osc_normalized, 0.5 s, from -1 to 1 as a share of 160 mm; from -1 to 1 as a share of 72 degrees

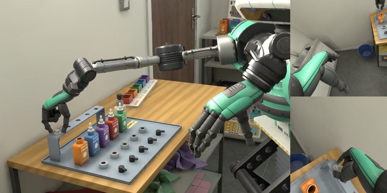R 741 -154 111, 0 0 -100, 98 -19 0, 15, tips 15 25 124, 15 68 125, 6 44 74, -10 40 66, -21 39 60. L 370 364 274, 0 0 -100, -100 0 0, 96, tips 15 12 123, 21 -106 124, 4 -106 125, -13 -107 122, -28 -104 102. Base. Camera 623 1029 636, -14 -93 -34, -99 16 -3

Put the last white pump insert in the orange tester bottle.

[0.002, -0.001, -0.003, 0.000, 0.000, 0.000, 0.93, 0.000, 0.043, 0.000, 0.001, -0.050, 0.001, 0.000, 0.000, 0.000, 0.000, 0.000, 0.000, 0.000, 0.000, 0.000, 0.000, 0.000, 0.000, 0.000, 0.000, 0.000, -1.00, 0.000, 0.000, 0.000, 0.000, 0.000, 0.000, 0.000, 0.000, 0.000, 0.000, 0.000, 0.000, 0.000, 0.000, 0.000, 0.000, 0.000, 0.000]
